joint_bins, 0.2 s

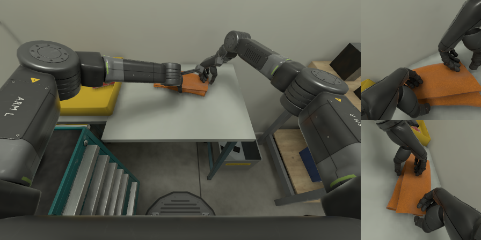R joints 78 18 -81 43 95 -60 -36, 641 -131 26, -8 -11 -99, 57 81 -14, 20, tips 15 29 124, 21 64 125, 4 64 126, -12 65 122, -28 67 110. L joints 90 12 -115 76 43 -53 103, 618 4 21, 16 -15 -97, -98 -15 -14, 53, tips 14 -12 124, 21 -80 126, 4 -80 125, -13 -82 122, -27 -82 109. Torso joints 333. Base. Head 0 55. Camera 72 -1 532, 56 0 -83, 0 -100 0

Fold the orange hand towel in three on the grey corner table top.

128 128 128 128 128 128 128 56 128 128 128 128 128 128 128 128 128 128 128 128 128 128 128 128 128 128 125 130 131 124 169 128 129 128 128 128 128 129 126 128 128 126 128 127 127 128 128 128 128 128 128 128
